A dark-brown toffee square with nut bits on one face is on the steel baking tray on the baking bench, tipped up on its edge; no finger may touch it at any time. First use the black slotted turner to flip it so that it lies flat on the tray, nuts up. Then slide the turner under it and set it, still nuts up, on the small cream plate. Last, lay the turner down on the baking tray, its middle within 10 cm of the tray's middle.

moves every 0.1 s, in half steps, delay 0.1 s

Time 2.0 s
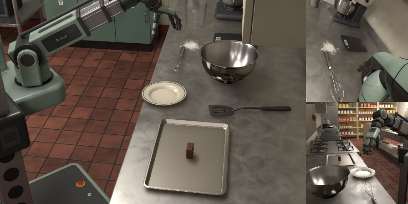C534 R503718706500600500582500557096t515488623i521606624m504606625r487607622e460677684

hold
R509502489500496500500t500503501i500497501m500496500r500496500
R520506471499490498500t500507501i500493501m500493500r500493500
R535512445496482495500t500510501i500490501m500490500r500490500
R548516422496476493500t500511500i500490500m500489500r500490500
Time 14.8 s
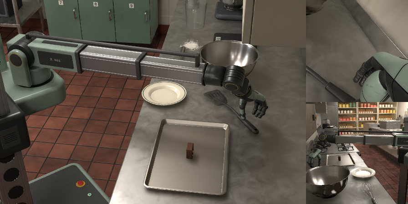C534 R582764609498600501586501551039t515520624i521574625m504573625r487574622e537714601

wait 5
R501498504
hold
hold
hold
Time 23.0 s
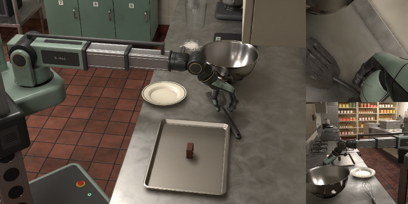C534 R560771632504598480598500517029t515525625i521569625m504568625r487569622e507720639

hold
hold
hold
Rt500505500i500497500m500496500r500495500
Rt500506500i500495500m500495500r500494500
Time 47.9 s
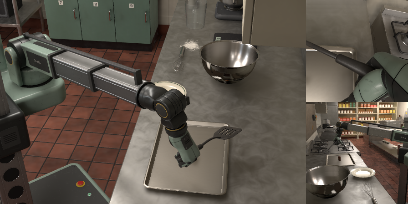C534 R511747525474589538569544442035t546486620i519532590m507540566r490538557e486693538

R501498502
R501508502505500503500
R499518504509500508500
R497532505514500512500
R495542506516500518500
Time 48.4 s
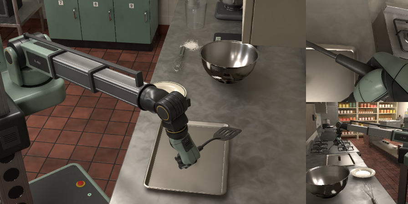C534 R510750526471586541567549444035t546486620i519532590m507540566r490538557e487696536

R495554506519500519500
R494560506519500519500
R491560505512500513500
R487556504507500508500
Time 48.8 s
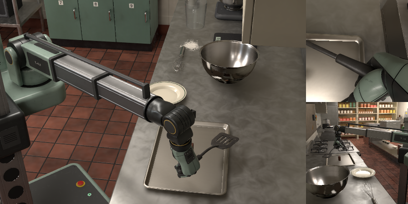C534 R509759527462578550561561450035t546486620i519532590m507540566r490538557e492705531

R475538506
R459520509
R435504514
R416496518
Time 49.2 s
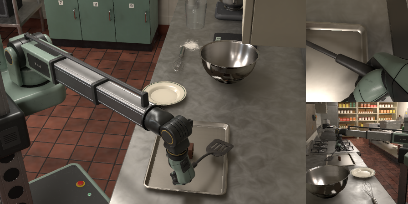C534 R501764528461577550560563450035t546486620i519532590m507540566r490538557e487710532

R402490521
R395484521500502500500
R395476525500506500500
R394468536501514502500
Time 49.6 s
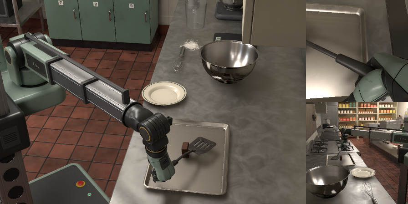C534 R486763531462577551560562450035t546486620i519532590m507540566r490538557e471708536

R391466554499526504500
R386468572498538507500
R385470587497548509500
R388472597497550509500
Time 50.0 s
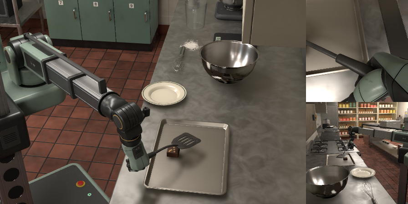C534 R467758541470577556547563439035t546486620i519532590m507540566r490538557e452704548

R394470603497552509500
R400470607497554509500
R408470613497556509500
R414470620497556511500
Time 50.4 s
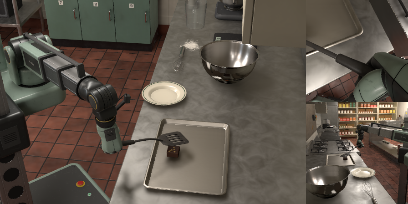C534 R450753559485577562522564426035t546486620i519532590m507540566r490538557e434700568

R422470625497558511500
R430470629497558511500
R443472623497558509500
R456474613497552509500
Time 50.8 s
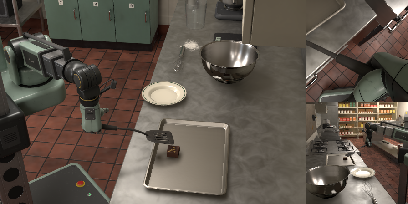C534 R437748583504578562488562423035t546486620i519532590m507540566r490538557e422697590

R470480591498544507500
R480484569500534506500
R490490541
R496494520501508502500
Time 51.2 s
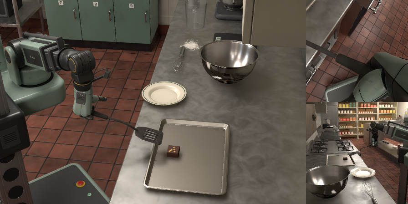C534 R434745593513579560472561426035t546486620i519532590m507540566r490538557e417695603

hold
hold
R503498501500500500500
hold
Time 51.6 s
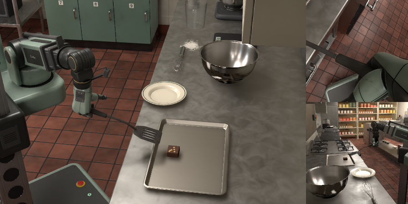C534 R434745594513579560471561426035t546486620i519532590m507540566r490538557e417695604

hold
R511512501
R519524500
R523540499500500500500
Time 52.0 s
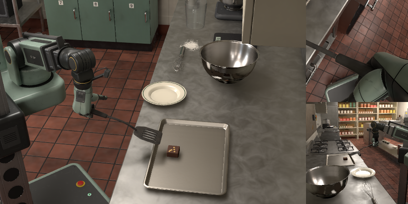C534 R435747594513579560471561426035t546486620i519532590m507540566r490538557e418696604

R523546499
R532544496500500500500
R546536494
R565522492
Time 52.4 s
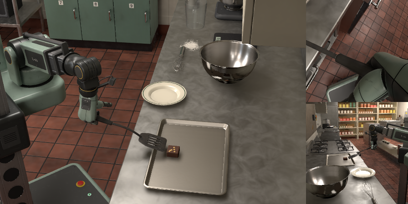C534 R441755593512579561471561426035t546486620i519532590m507540566r490538557e423702602

R577510490
R584504488
R588502487497500499500
R590502486
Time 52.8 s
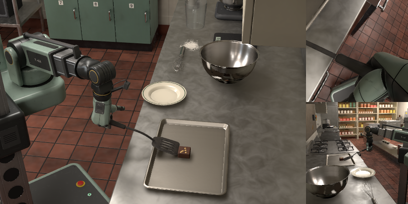C534 R453756591512579560471561426035t546486620i519532590m507540566r490538557e435703599

R588500487
R586500487
R582500488497500499500
R574500489
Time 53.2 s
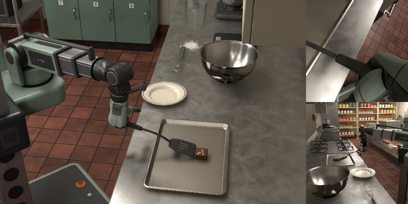C534 R468757588512579560471561426035t546486620i519532590m507540566r490538557e448703596

R562500489
R546502485497496499500
R532502481496494499500
R521502479494490500500
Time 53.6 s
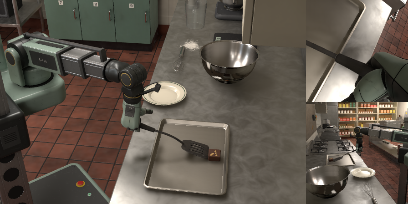C534 R477757585511580559473559424035t546486620i519532590m507540566r490538557e456703594

R514500477492490501500
R510500478492488501500
R506500479487488500500
R505502484484488501500
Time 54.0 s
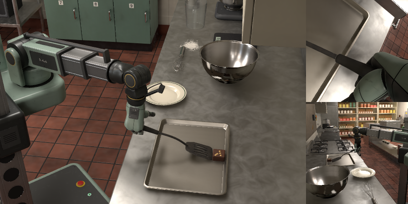C534 R478758581507583555478555419035t546486620i519532590m507540566r490538557e459703592

R503502491475488502500
R506502500469492501500
R507502510466496500500
hold
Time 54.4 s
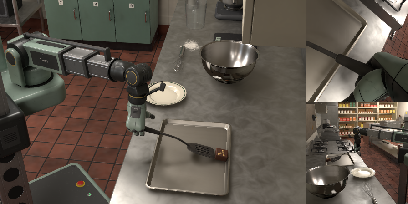C534 R479759580504591541481541411035t546486620i519532590m507540566r490538557e459704599

R505500509487500500500
hold
hold
hold
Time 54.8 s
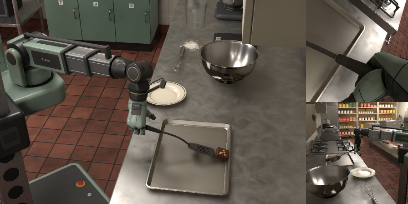C534 R479759581504593538481538409035t546486620i519532590m507540566r490538557e459705602

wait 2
R505498503
R506498506497502499500
R512500519491506499500
R519500534487512500500
R528502554487520500500
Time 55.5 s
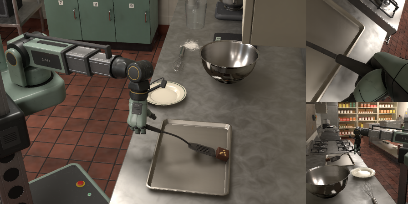C534 R481759583505594534478534409035t546486620i519532590m507540566r490538557e460705606

R536502566492528501500
R541500569497532499500
R541498563502530499500
R540496552510528497500
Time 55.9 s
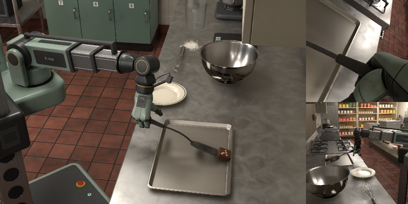C534 R487759593511595530463532413035t546486620i519532590m507540566r490538557e467705616

R536494541515524495500
R527496525515516495500
R514496512
hold
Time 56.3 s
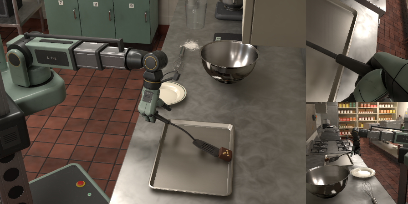C534 R492759599516592535454539420035t546486620i519532590m507540566r490538557e471704616

hold
hold
hold
hold
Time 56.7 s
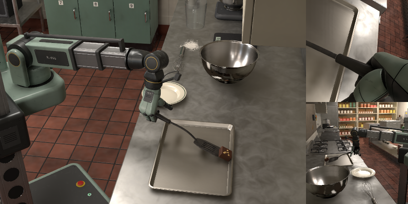C534 R492759599516592536454539420035t546486620i519532590m507540566r490538557e471704616

R500500500
hold
hold
hold
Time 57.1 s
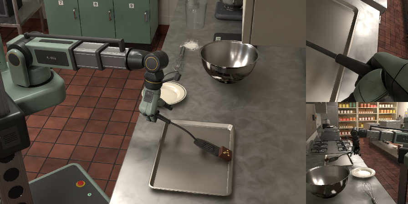C534 R492759599516592536454539420035t546486620i519532590m507540566r490538557e471704616

hold
R505496494510500497500
R506496486519500494500
R502498466526496490500
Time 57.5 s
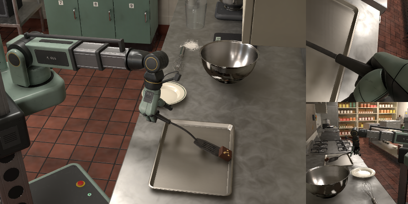C534 R492759598517591538455542421035t546486620i519532590m507540566r490538557e471704613

R495504451527490487500
R489510440524484484500
R489516438520482483500
R493516444514484485500
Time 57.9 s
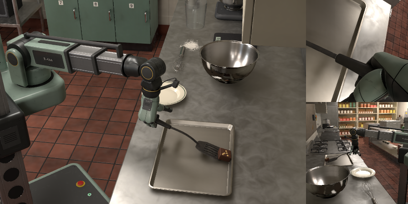C534 R491760591520582553463557426035t546486620i519532590m507540566r490538557e467705598

R499514450509486489500
R506512460503490491500
R509514470499492492500
R503522484496496487500
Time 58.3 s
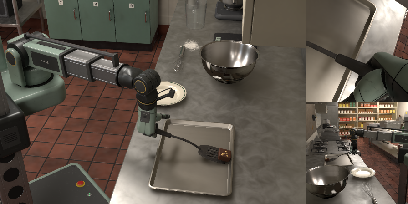C534 R492763582521578559473563427035t546486620i519532590m507540566r490538557e466708589

R496530495495498483500
R490530503495500478500
R489522504495500477500
R486506509495502478500
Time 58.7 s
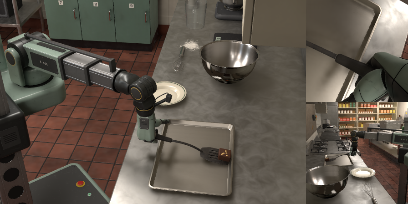C534 R491767581529576558481564426035t546486620i519532590m507540566r490538557e459713590

R485490513495504483500
R485474513496506489500
R487470511498506494500
R492476507
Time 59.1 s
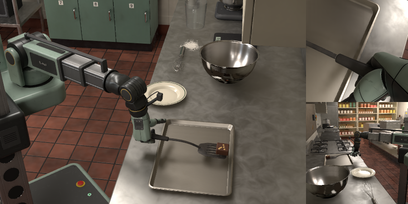C534 R489766583535575556484564425035t546486620i519532590m507540566r490538557e453712593

R495488504
hold
hold
hold
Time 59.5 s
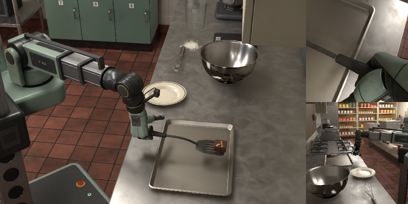C534 R488764583536575556483564425035t546486620i519532590m507540566r490538557e452710594

R497498505500496500500
R493496511500490500500
R485496518500484500500
R479496521497478499500
R472496526497472499500
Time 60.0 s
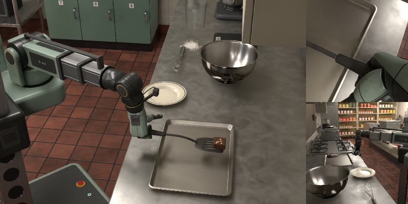C534 R485763586531575559490564424035t546486620i519532590m507540566r490538557e451710594

R469496529499466498500
R464496532500462500500
R460496534500458500500
R460496534500456500500
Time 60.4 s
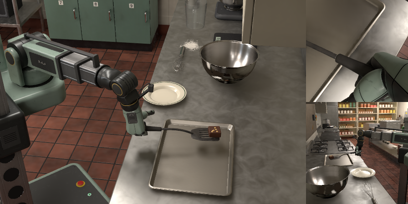C534 R479763590519575563505564423035t546486620i519532590m507540566r490538557e447710597

R462496533500454500500
R465496530500454500500
R469496529500452500500
R472496526500452500500
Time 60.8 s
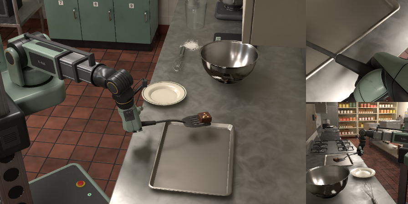C534 R472763596501575566525564427035t546486620i519532590m507540566r490538557e443710599

R476496524500452500500
R479496521500452500500
R485496519500452500500
R490496516502450499500
